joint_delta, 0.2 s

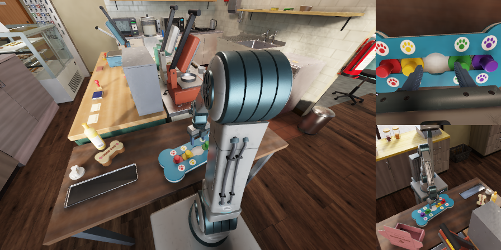R joints 15 5 -3 132 0 43 -26, 383 -103 97, 0 0 -100, 14 -99 0, 62. Torso joints 586. Base. Camera 0 118 638, 66 -28 -69, -39 -92 0

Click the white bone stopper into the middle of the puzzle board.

R449498543501503505537500
